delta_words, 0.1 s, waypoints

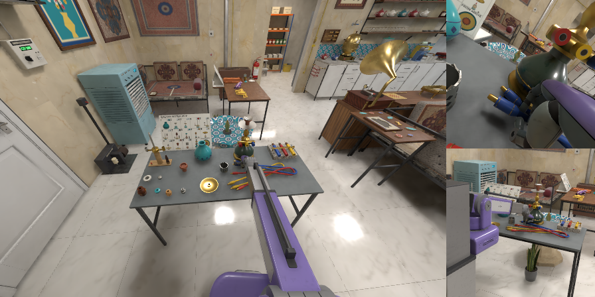R 141 843 780, -13 98 15, 11 -13 99, 0, tips 18 35 105, 19 59 106, 6 36 87, -9 31 79, -18 32 70. Base. Camera 858, 0 65 76, 100 0 0

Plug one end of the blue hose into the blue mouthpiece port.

R right 1 up 24 tipleft 2 open 1t502517489i504483486m500498496r500499496l501499496 B500500500
